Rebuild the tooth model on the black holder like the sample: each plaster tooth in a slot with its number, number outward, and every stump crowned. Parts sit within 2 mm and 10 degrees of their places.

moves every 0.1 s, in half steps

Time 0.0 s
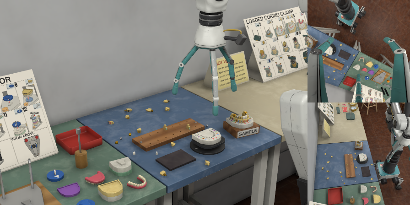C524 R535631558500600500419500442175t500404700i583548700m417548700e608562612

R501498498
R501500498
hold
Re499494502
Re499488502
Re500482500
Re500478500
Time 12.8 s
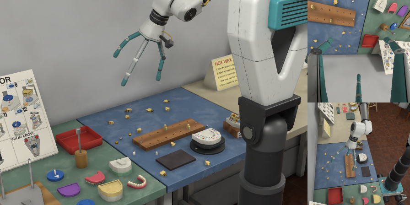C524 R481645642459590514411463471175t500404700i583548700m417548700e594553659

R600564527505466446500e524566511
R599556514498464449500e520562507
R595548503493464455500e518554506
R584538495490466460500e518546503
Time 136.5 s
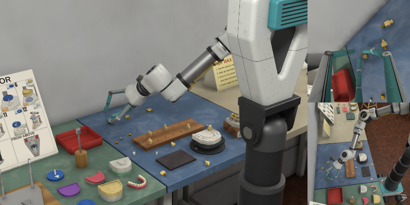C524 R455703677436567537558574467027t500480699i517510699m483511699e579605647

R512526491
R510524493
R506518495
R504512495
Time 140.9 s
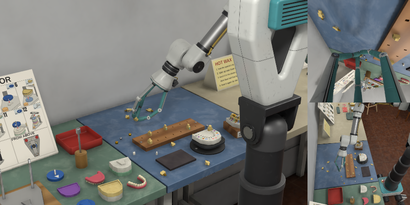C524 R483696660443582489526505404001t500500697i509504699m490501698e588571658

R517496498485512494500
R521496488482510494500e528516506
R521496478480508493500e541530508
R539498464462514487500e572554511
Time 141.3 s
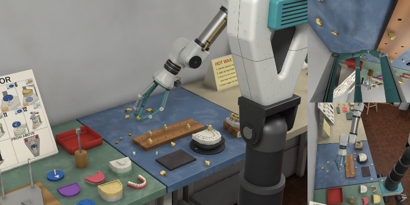C524 R485696661444582487518497402001t500500697i509504699m490501698e588570658

R563494445440524480500e590568510
R576492445424534471500e591572505
R585494446416540465500t500502499e577568500
R583500449417542461500e551562495
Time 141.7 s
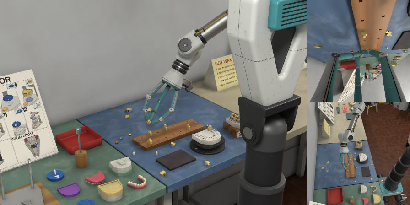C524 R497696652451580466499460408001t500500697i510505699m490501698e601579660

R577510453419540457500e530558490
R563520462431534461500e508558489
R546532472448524469500e492556487
R526530482467514480500e487544488
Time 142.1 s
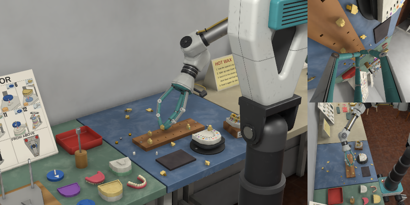C524 R508699644457571444471431434001t500500697i510505699m490501698e605588658

hold
R505508494494502495500
hold
hold
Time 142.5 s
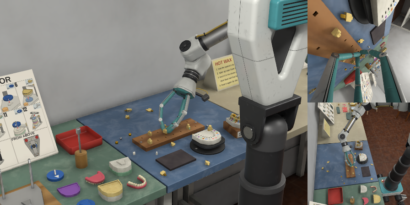C524 R510701642459569440466427440001t500500697i510505699m490501698e603591657

hold
hold
R501500496
R502502497502502501500
R502506497
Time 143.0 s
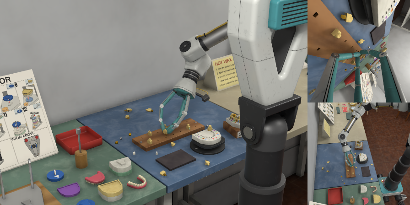C524 R510702642459569440466428440001t500500697i510505699m490501698e603591657

R502510497
R500510497
R500508497
hold
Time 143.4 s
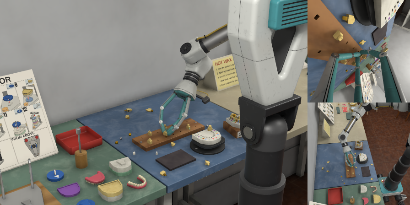C524 R510703643458569441466428440001t500500697i509505699m490501698e603592657

R500502497
R500502497
hold
R500500497500500500500
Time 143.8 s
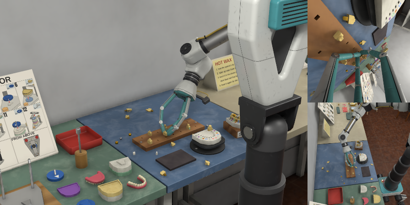C524 R510704643458569441466427440002t500501696i509506699m490501698e603593657

hold
hold
R500498497
R500494497
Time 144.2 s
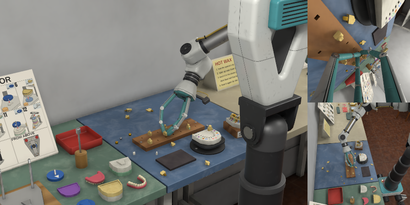C524 R510704643458568441466427440001t500501696i509505699m490500698e603593657

hold
R498496496
hold
R499500494
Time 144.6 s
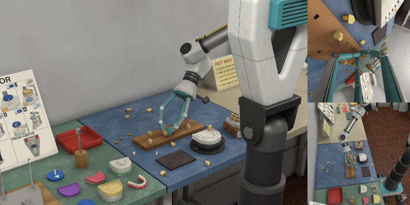C524 R510703642458569441466427440001t500501697i509505699m490500698e603593657

hold
R500502497
R500500497
hold
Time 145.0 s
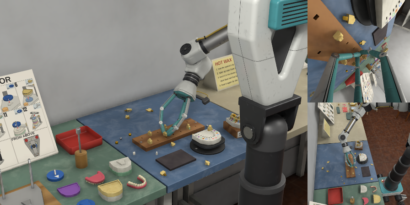C524 R510704642458569441466427440001t500501697i509505699m490500698e603593657

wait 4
R500500497
R500502497
hold
R500502497
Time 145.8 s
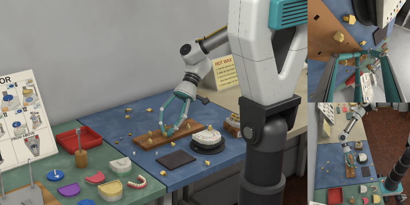C524 R510704642458569441466427440001t500501697i509505699m490500698e603593656

R500502497
hold
hold
hold
hold
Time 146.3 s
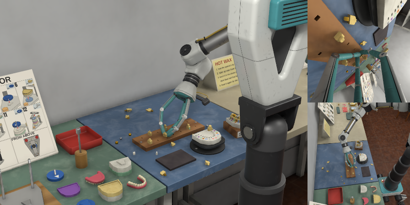C524 R510705642458569441466427440001t500501697i509505699m490500698e603594656

Rt500499500i491495496m508501497
R499500494t500491501i498499498m502504499
Rt500483503i505503500m495508501
Rt500483503i507505501m492509502
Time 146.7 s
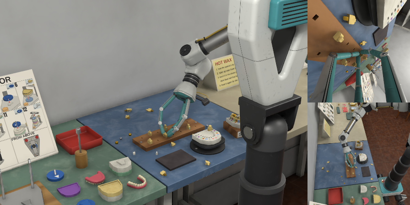C524 R510705642458568441466427440009t500495696i512506699m488506698e603594656

R501500498t500481504i507505501m492507502
Rt500481504m496503501
Rt500479504i501501500m499501500
Rt500477505
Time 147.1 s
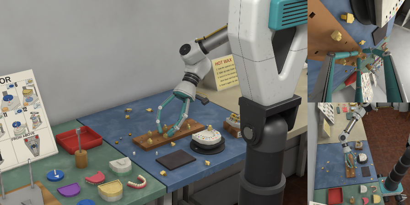C524 R509704641458568440466427440021t500490696i518510700m482510700e603593656

Rt500476505
Rt500475505
R505508504502502497500t500473506
R503506502506504495500t500472506
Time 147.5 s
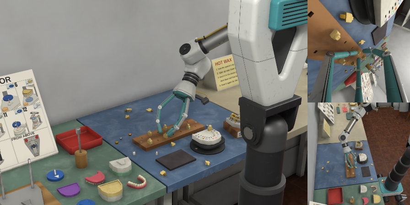C524 R509703641458569441465428440022t500488697i518510700m482510700e603593656

R503504500511506488500t500472506e494466508
R504502498520510480500t500471506
R502500494529516472500e476420515
R502496491536522465500e460406513
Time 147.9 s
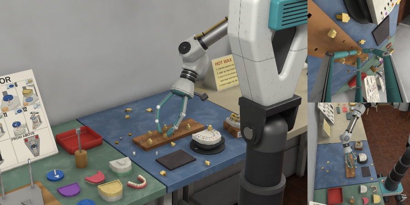C524 R509703642463579452454439436024t500485698i518510700m482510700e601584659

R500496487539524461500e436398505
R498496483540526460500e412396494
R496498482539526457500e395410484
R496500482539526457500e401436476
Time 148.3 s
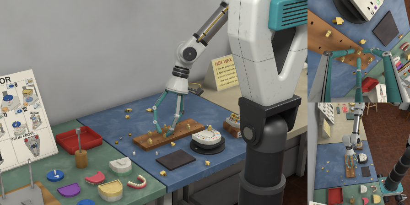C524 R509702641478594475434467433031t500475700i518510700m482510700e589567659

R498504483541526458500t500483503e412472474
R496508485541526458500t500488502e422508474
R495508486535522466500t500493502
R496506492523516480500t500498501e461526486
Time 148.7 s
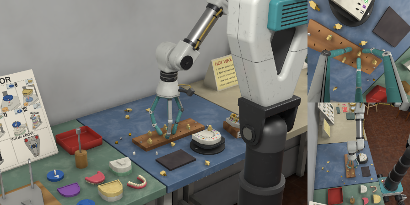C524 R509704640498600497421496439036t500467702i518510700m482510700e575564654

Rt500500501e486516495
Rt500504500
Rt500506499
Rt500507498
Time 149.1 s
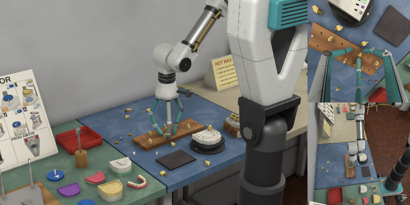C524 R509704641500600500419500441033t500472702i518510700m482510700e573566654

Rt500508498
Rt500506498
Rt500504499
hold
Rt500501500
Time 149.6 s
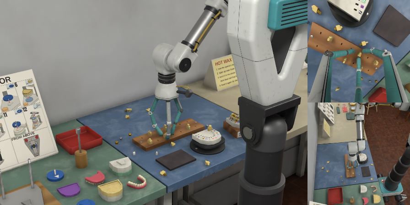C524 R509704641500600500419500441028t500480700i518510700m482510700e573566654

hold
R500496497
R500488497e509504504
R500478497e517504508
R500464497e529502512
R501456498e535502513
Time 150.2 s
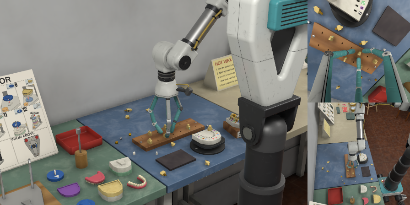C524 R509701641500600500419500441028t500480700i518510700m482510700e575566655

R501464496e527502510
Re520506507
R500490497
hold
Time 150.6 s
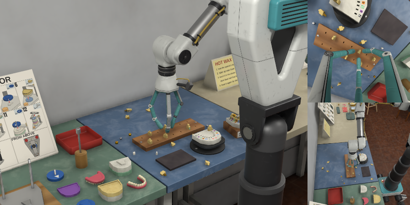C524 R509697640500600500419500441028t500480700i518510700m482510700e579566656

hold
hold
hold
Rt500496501i503502501m497502501
Rt500478505i519511505m481511505
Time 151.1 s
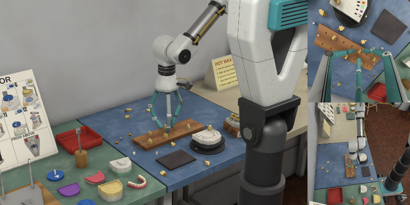C524 R509697641500600500419500441034t500476701i520512701m480512700e579566656

Rt500456505i542524505m458524505
Rt500441499i554531499m447531499
Rt500454495i543525494m457525494
Rt500473495
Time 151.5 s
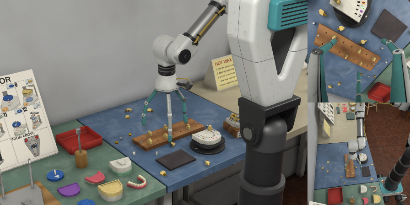C524 R509697641500600500419500441170t500410701i580546701m421546701e579566656

hold
hold
hold
R496498499t500506500i495497500m505497500
R490496500501502498500t500511500i490494500m510494500e504514501
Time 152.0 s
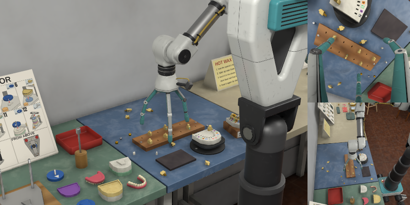C524 R509697641500600500419500441170t500408700i579546700m421546700e579566656

R486494502501504498500t500511500i490494500m510494500e504522501
R483492502500506500500t500511500i490494500m510494500e506526502
R479494504500506500500t500511500i490494500m510494500
R472498504500508500500t500511500i490494500m510494500
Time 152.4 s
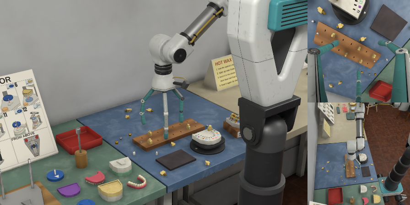C524 R506696642500600500418500443137t500424700i565537700m435537700e579569656

R461500509500510500500t500511500i490494500m510494500
R452504511500514500500t500511500i490494500m510494500
R445504514502516501500t500511500i490494500m510494500
R439502515502518501500t500511500i490494500m510494500
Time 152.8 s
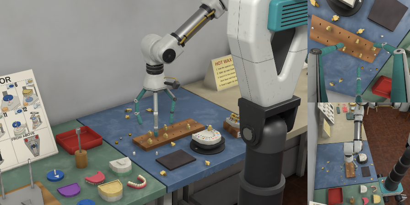C524 R498697644500600500413500450106t500440700i551530700m449530700e574572654

R435500517503518500500t500511500i490494500m510494500
R434498518501518498500t500511500i490494500m510494500
R435498517500518500500t500511500i490494498m510494498e450518473
R438498516500516500500t500512491i490494487m511494487
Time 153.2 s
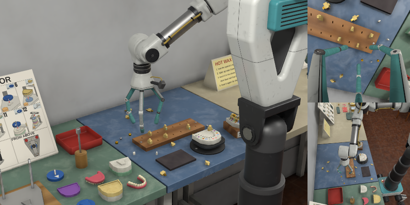C524 R488697648501600500409500459074t500455699i537521698m463521698e566575650

R442496514502516501500t500512480i490494477m510494478
R448498513502514501500t500512471i490494473m510495473
R456498509502514501500t500511479i491495482m509495482
R466498509502510501500t500511490i491495492m508495492
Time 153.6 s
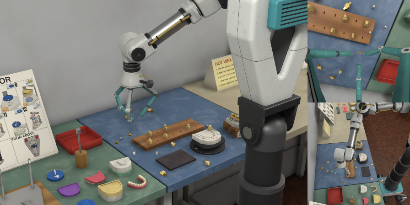C524 R479697650500600500406500467040t500473668i523513668m477513668e559578646

R476498505500508500500t500510498i492496499m508496499
R483498502500506500500i496498500m505497500
R487498500t500505500i496498500m505497500
R490498500502504501500t500501499i498499499m502499499
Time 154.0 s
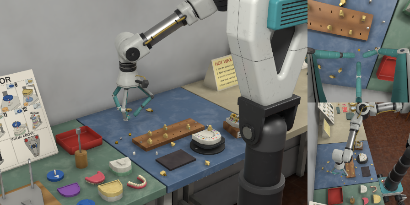C524 R476697651501600500405500470023t500482668i516509668m485509668e557579644

R493498500t500504498i495497498m504497498
Rt500501500i499500500m501500500
Rt500502499i498499499m503498499
Rt500501501i500500501m500500501
Rt500501500i498499500m502499500
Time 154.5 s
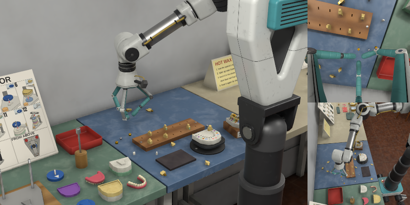C524 R476697652500600500404500471017t500485667i513508667m488507667e556579644

Rt500503499i495497498m504498498
R500506497t500500501i501500501m499501501
R500524497
R500544497
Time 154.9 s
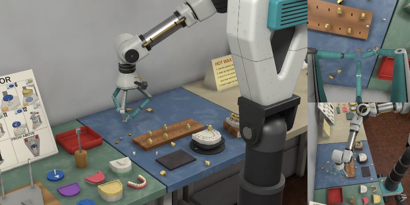C524 R476699652500600500404500471017t500485668i513507668m487508668e556580643

R501558496m499500500e483544480
R501564496e481546476
R501560498
R501548498
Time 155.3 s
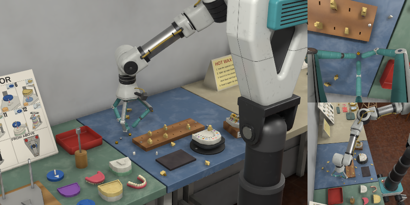C524 R476710652500600500404500471018t500485668i513508668m487507668e553587640

hold
hold
hold
hold
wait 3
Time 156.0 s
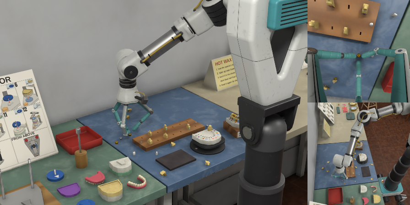C524 R476712652500600500404500471018t500485668i513508668m487507668e553590639

R501508496
R501516496
R501520496
R500518497
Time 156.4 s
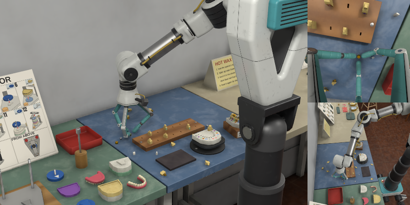C524 R476715652500600500404500471018t500485668i513508668m487507668e553592638

R500514497
R500510497
hold
hold
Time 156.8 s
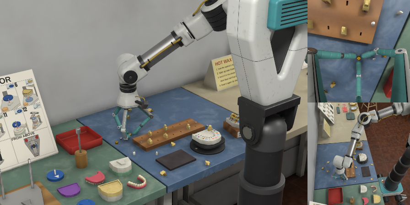C524 R476717652500600500404500471017t500485667i513508668m487507668e552594637

Rt500499500
Rt500505500i495497500m504498500
Rt500504501
Rt500504501i495498500m504498500
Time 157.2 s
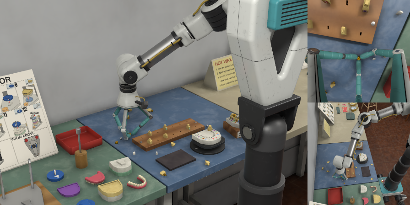C524 R476717652500600500404500471009t500489667i509505668m490506668e552594637

Rt500504501i495498500m504497500
Rt500501501i499500500m501500500
Rt500501499i497498498m503498498
Rt500502498i496497497m504498497
hold
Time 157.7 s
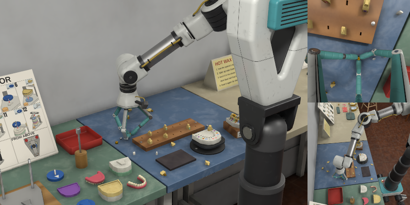C524 R476717652500600500404500471006t500491667i508504667m491505667e552594637

hold
Ri497498498
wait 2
R501496496
R501492496
R501486496
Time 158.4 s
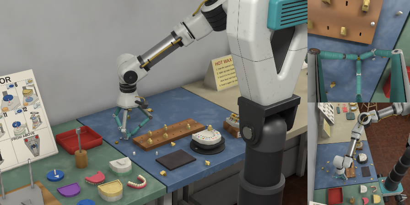C524 R476716651500600500404500471006t500491667i508504667m491505667e552594637

R502478497501498498500
R508468489500494500500
R521460476500488500500e518460529
R541454451500476500500e533446542
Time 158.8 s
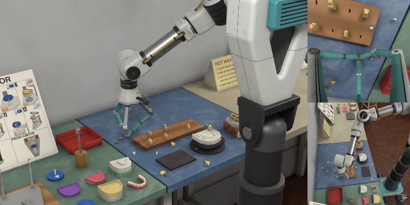C524 R478712649500600501406500467006t500491667i508504667m491505667e554590640

R563454429500464500500e544440548
R577458410498456499500e553440547
R581466405498454499500e549450539
R571484418498460499500
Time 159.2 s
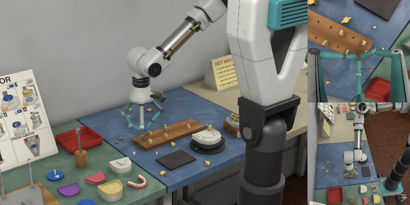C524 R489705636500600501416500445006t500491667i508504667m491505667e562579648

R551500438498468499500e528500516
R530508463e521516508
Re512512504
hold
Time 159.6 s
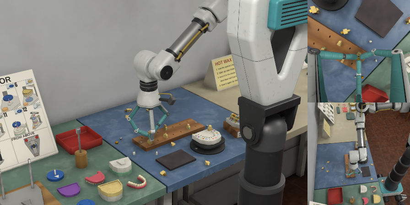C524 R494706630500600500423500437006t500491667i508504667m491505667e566579650

R501500496
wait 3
R501502498
R500506500
R500508500
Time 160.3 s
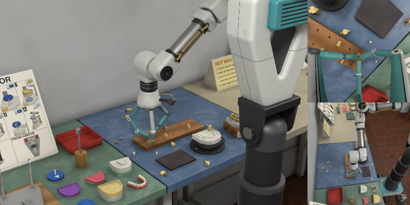C524 R494707630500600500423500437006t500491667i508504667m491505667e566580649

R498508499
R500508497i497499499m503497498
R500506497
hold
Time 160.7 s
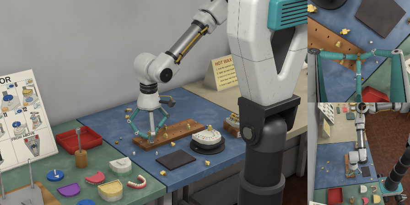C524 R494708630500600500423500437006t500491667i508505667m491505667e566581649

R500502497
hold
hold
hold
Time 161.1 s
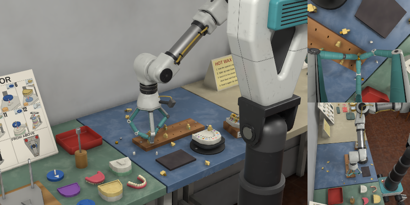C524 R494709630500600500423500437006t500490667i508505667m491504667e565581649

R501496496
R501492496
hold
R498494496
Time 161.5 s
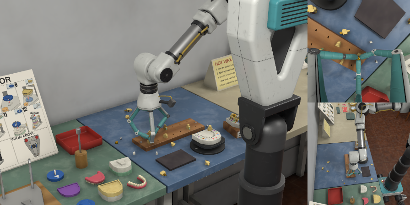C524 R494708630500600500423500437006t500490667i508505668m491504667e566581649

Rm504499498
R498500496
R500502497
R500504497
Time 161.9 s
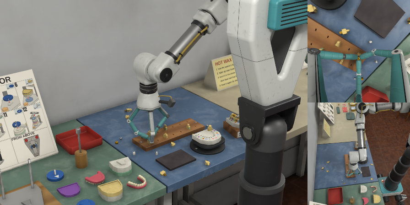C524 R494708630500600500423500437006t500490667i508505668m491505667e565581649

hold
R500502497
hold
hold
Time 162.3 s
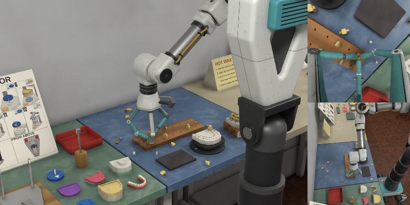C524 R494709630500600500423500437006t500490667i508505668m491505667e565581649

hold
R500502497
Rt500502499m502499499
Rt500501500i499499500m501499500
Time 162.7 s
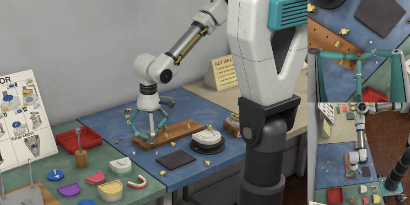C524 R494709629500600500423500437006t500490667i508505668m491505667e565582649

Rt500499500i501500500m499500500
Rt500498500i501501500m499501500
Rt500498500i502501500m498501500
Rt500498500i502502500m498501500
